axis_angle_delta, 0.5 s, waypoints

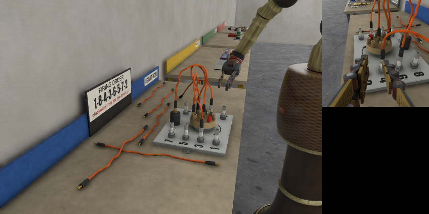R 427 -207 163, 45 81 -38, 88 -48 1, 27. Base. Camera 787 1130 572, -2 -93 -37, -100 2 1

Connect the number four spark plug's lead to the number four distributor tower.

position: 3.1 -11.5 1.1; rotation: -0.85 0.30 0.44 34.3
base: 0.0 0.0 0.0
